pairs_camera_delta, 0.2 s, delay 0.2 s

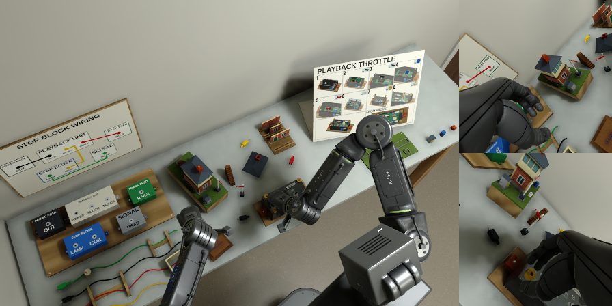R 151 189 1415, -1 49 87, -58 -72 39, 23, tips 13 21 105, 20 57 105, 5 57 105, -8 34 56, -18 33 50. L -97 207 1227, -2 48 88, 35 82 -44, 24, tips 13 -21 104, 20 -57 105, 5 -58 105, -8 -34 55, -18 -33 50. Base. Camera 2256, 2 -49 -87

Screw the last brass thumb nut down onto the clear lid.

R: position x=+3 y=-1 z=+2 rotation rx=+0.4 ry=-25.3 rz=-45.7 grip=-1 thumb thumb_x=+0 thumb_y=+0 thumb_z=+0 index index_x=+0 index_y=+1 index_z=+1 middle middle_x=+0 middle_y=+0 middle_z=+0 ring ring_x=+0 ring_y=+0 ring_z=-1 little little_x=+0 little_y=+0 little_z=+0 | L: position x=+1 y=-2 z=+1 rotation rx=-0.1 ry=-0.1 rz=+0.0 grip=+1 thumb thumb_x=+0 thumb_y=+0 thumb_z=+0 index index_x=+0 index_y=+0 index_z=+0 middle middle_x=+0 middle_y=+0 middle_z=+0 ring ring_x=+0 ring_y=+0 ring_z=-1 little little_x=+0 little_y=+0 little_z=+0 | base forward=+0 left=+0 turn_left=+0.0
